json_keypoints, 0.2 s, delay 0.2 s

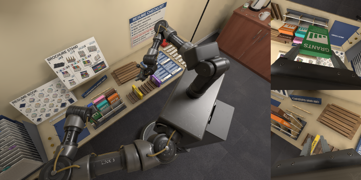R 471 -186 254, 56 16 -81, 31 -95 3, 30. L 555 287 366, 39 -16 -91, 36 93 -2, 95. Base. Camera 120 348 1184, 28 -40 -87, -85 -53 -3
{"right": {"points": [404.2, -205.5, 351.7, 463.2, -162.4, 253.3, 478.8, -209.6, 254.6]}, "left": {"points": [508.7, 307.0, 474.6, 575.9, 340.7, 364.9, 534.6, 233.7, 366.7]}, "base": [0.0, 0.0, 0.000]}

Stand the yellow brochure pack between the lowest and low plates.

{"right": {"points": [430.3, -161.0, 290.1, 457.9, -140.8, 172.4, 451.5, -190.1, 172.9]}, "left": {"points": [542.0, 300.4, 409.6, 607.7, 332.0, 300.8, 571.3, 233.7, 300.8]}}
